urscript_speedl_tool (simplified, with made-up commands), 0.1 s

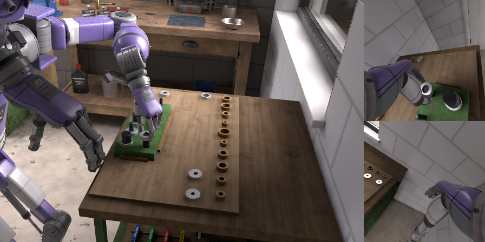R -178 365 498, 0 100 0, 97 0 -22, 96, tips 15 -12 123, 21 106 124, 4 106 125, -13 107 122. L -80 603 924, 0 100 0, -60 0 80, 22, tips 15 -21 124, 15 -70 125, 7 -45 63, -10 -43 56. Base. Camera 690, 2 51 86, 100 -4 0

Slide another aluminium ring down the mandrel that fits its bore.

right: speedl(in_tool([0.000, 0.000, 0.000, 0.00, 0.00, 0.00]), a=5)
right: rq_move(0)
right: set_thumb([0.000, 0.000, 0.000])
right: set_index([0.000, 0.000, 0.000])
right: set_middle([0.000, 0.000, 0.000])
right: set_ring([0.000, 0.000, 0.000])
left: speedl(in_tool([0.000, 0.000, 0.046, 0.00, 0.00, 0.00]), a=5)
left: rq_move(238)
left: set_thumb([0.000, 0.000, 0.000])
left: set_index([0.000, 0.000, 0.000])
left: set_middle([0.000, 0.000, 0.000])
left: set_ring([0.000, 0.000, 0.000])
set_base([0.000, 0.000, 0.00])
